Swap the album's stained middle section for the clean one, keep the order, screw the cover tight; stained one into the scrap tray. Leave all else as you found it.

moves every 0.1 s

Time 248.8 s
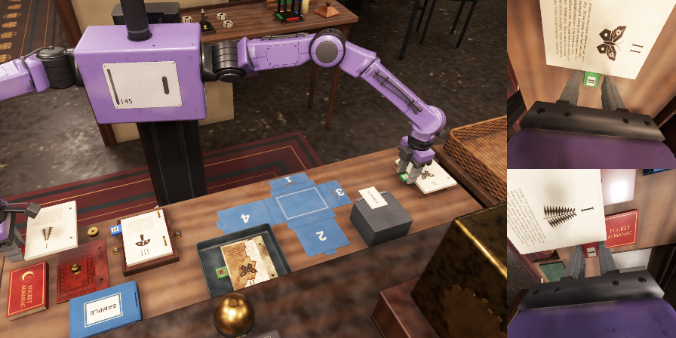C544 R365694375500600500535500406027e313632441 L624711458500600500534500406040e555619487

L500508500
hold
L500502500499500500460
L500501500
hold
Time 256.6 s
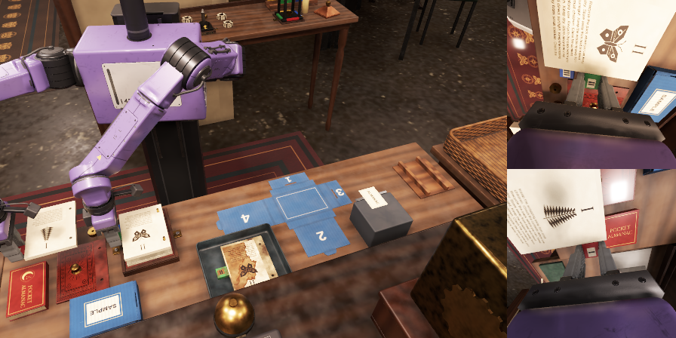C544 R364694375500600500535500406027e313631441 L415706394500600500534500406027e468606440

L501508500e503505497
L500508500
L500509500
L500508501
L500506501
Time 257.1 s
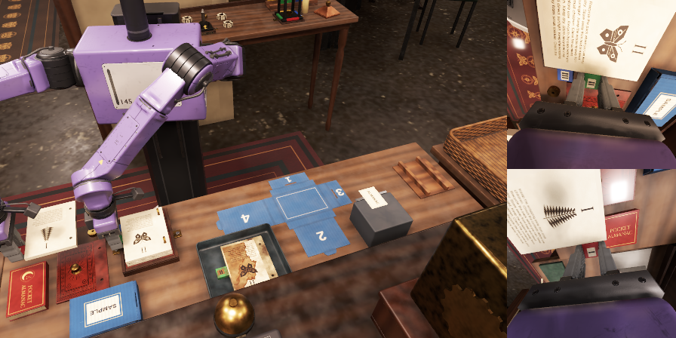C544 R364694375500600500535500406027e313632441 L415709394500600500534500406027e468608439

hold
hold
L500501500
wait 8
L500501500500500500513
hold
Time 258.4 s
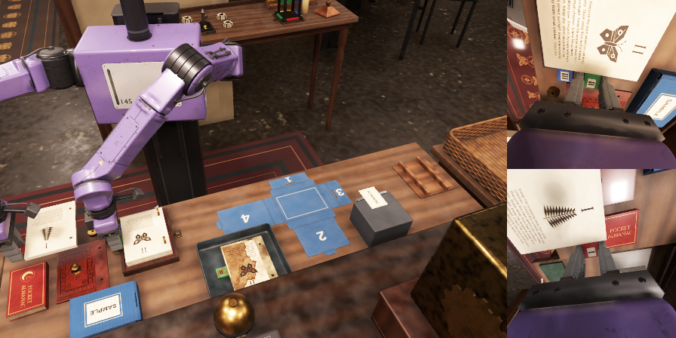C544 R364694375500600500535500406027e313632441 L415709394500600500534500406040e468608439

hold
hold
L500497501
L501490501
L501476500
L502460500
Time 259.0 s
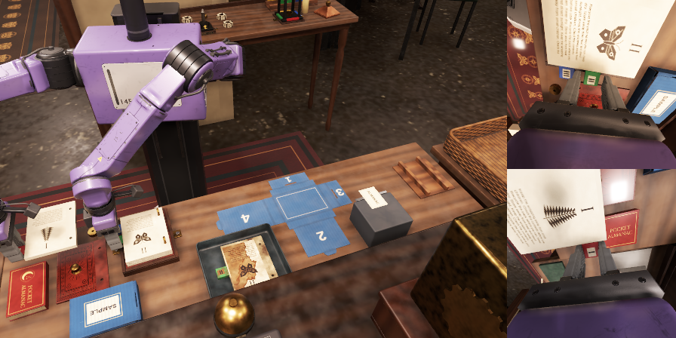C544 R364694375500600500535500406027e313632441 L415705394500600500534500406040e468607439

L510450502
L524447506
R505500501 L542455510
R514500502 L557469514
R528500504 L568481516e556470519
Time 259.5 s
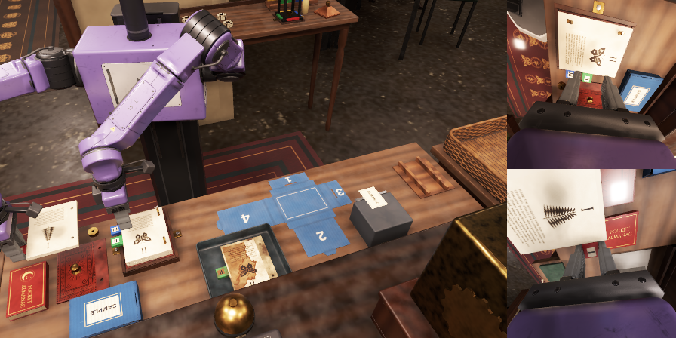C544 R366694376500600500535500406027e313632441 L427688397500600499534499406040e479593446

R543501505 L573489517
R557501507 L575492518
R567501508 L575493518
R572501509 L574493519
R575501509 L575493519
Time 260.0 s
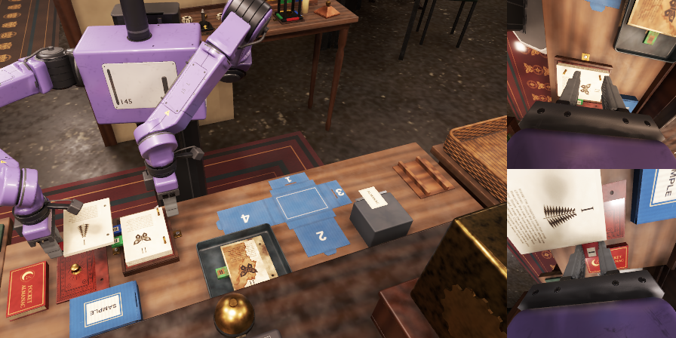C544 R389694379499600500535500406027e323631432 L456683404500600499534500406040e501584455

R574501509500500499500 L575493518e557494535
R573501509 L575493518e556498538
R565502509 L574493518e555502540
R553505507 L574494518
R537508505 L572494518
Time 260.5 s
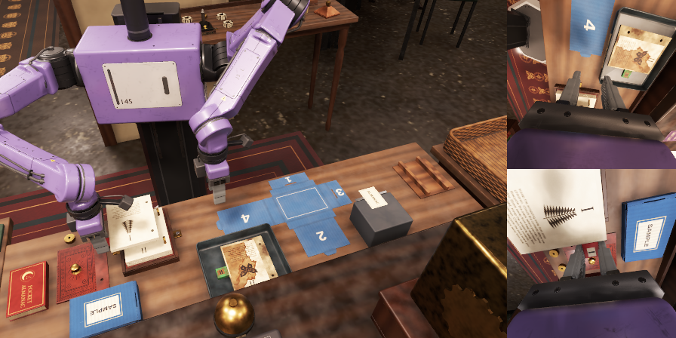C544 R415695382500600500534500406027e341632424 L485680411499600499534500406040e523583470

R522513503e517509494 L568494517
R511513502e508510497 L558495515
R504510501 L545497512
L531499508
hold
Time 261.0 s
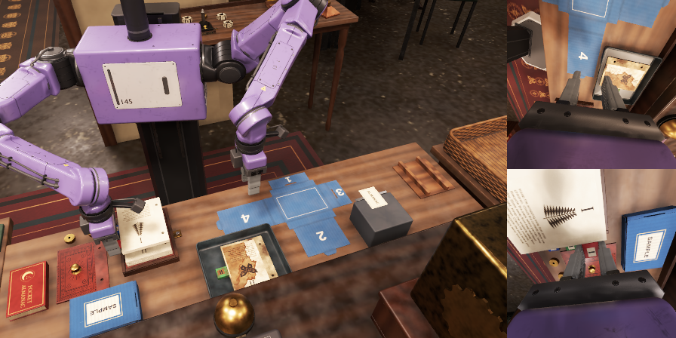C544 R419699383500600500535500406027e345635422 L504678416499600500534500406040e535587484

hold
L503501501
hold
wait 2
R500502500
R500504500
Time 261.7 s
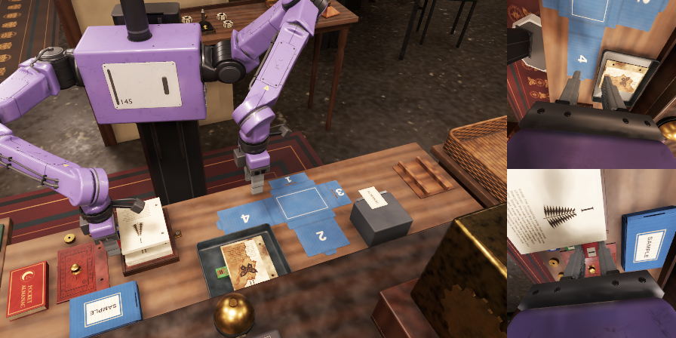C544 R419699383500600500535500406027e345635422 L505678416500600500534500406040e536587485

R500507500
R500508500
R500508500
R500508500
R500508500
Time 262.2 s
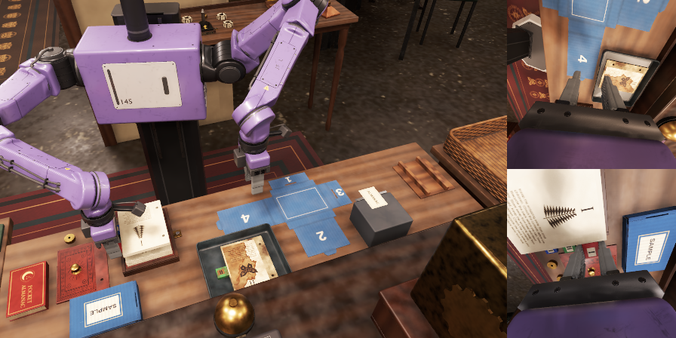C544 R419702383500600500535500406027e346636422 L505678416500600500534500406040e536587485

R500509501
R500509501
R500509501
R500508500
R500508500
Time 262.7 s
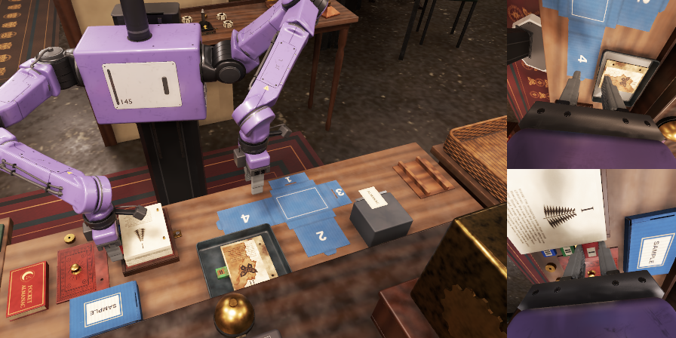C544 R419705383500600500535500406027e346638422 L505678416500600500534500406040e536587485

R500508500
R500507501
R500505501
hold
hold
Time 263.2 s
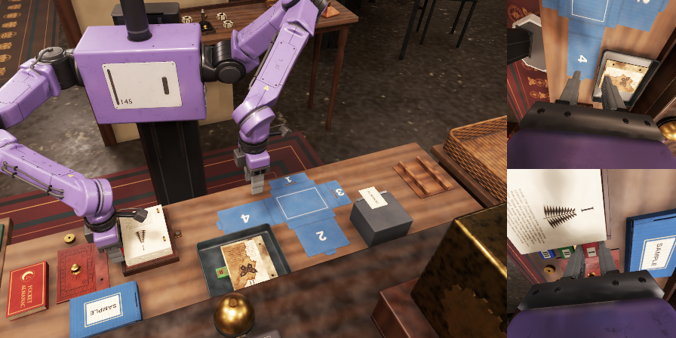C544 R419707383500600500535500406027e346639422 L505678416500600500534500406040e536587485

R500501500500500500513
R500502500
hold
hold
R500501500
R500496500
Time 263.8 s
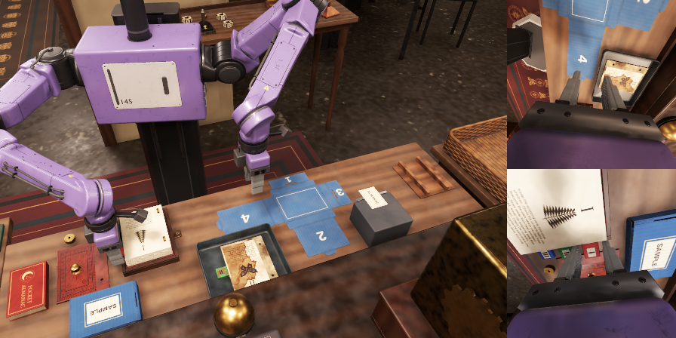C544 R419707383500600500535500406040e346639422 L505678416500600500534500406040e536587485

R500490500
R497479499
R493469499
R480470497
R463479495
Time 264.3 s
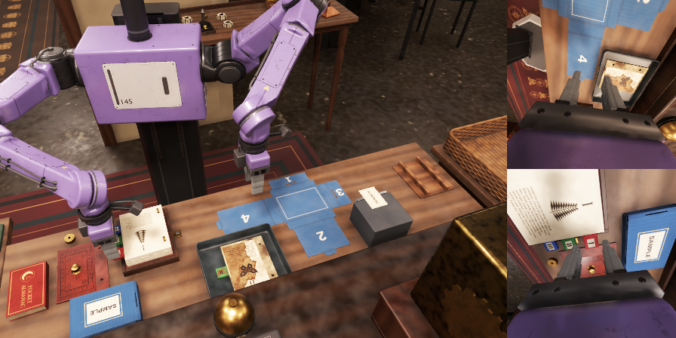C544 R417699382500600500535500406040e344635423 L505678416500600500534500406040e536587485

R447491492
R438498491
R441507491
R451516493500501500500
R467523496
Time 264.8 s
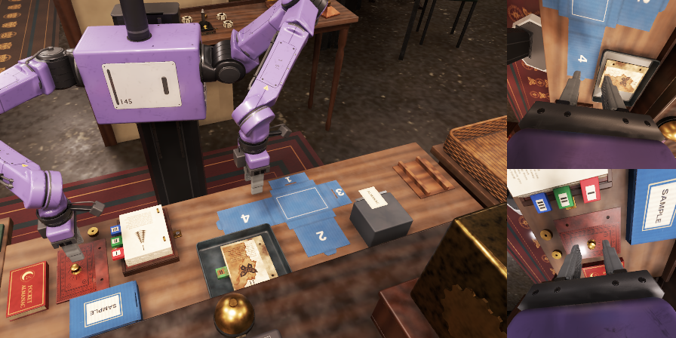C544 R396698379501600500534500406040e329633429 L505678416500600500534500406040e536587485

R481525498
R491520499
hold
hold
hold
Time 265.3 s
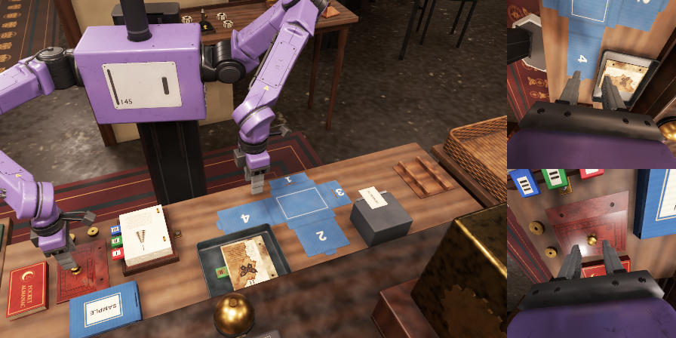C544 R391704378500600500534500406040e327636430 L505678416500600500534500406040e536587485

hold
R500509500500500500496
R500516499500500500494e501509499
R500524499
R500526499
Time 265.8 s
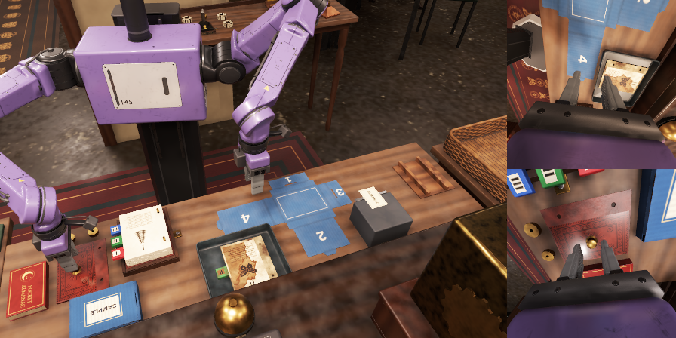C544 R391709378500600500534500406034e327638430 L505678416500600500534500406040e536588486

R500525500
R500522500
R500516500
R500509500
hold
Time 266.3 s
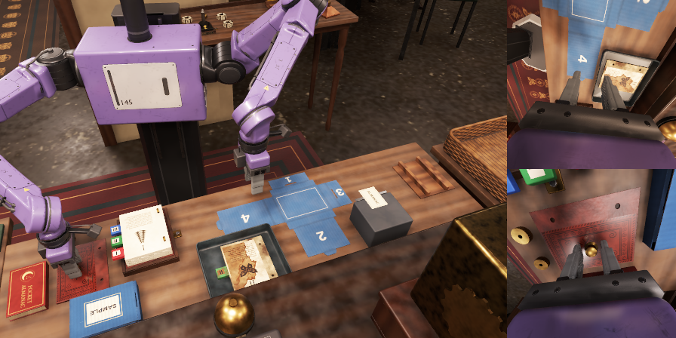C544 R391716378500600500534500406034e328641429 L505678416500600500534500406040e536588486

R500502501500499500466
hold
R500501500
hold
R500500500
R500493500
R500486500
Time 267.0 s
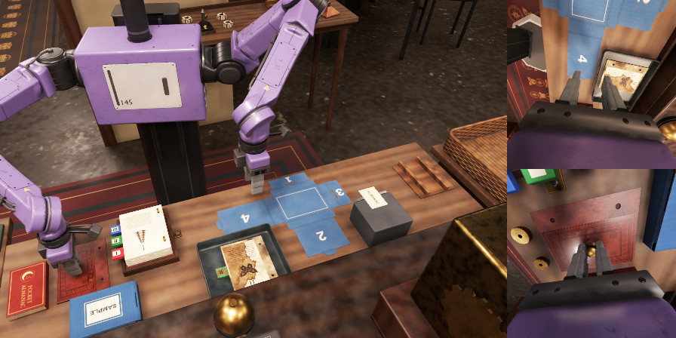C544 R391715378500600500535500406019e328641429 L505678416500600500534500406040e536588486

R500480500
R500479500
R500484500
hold
hold
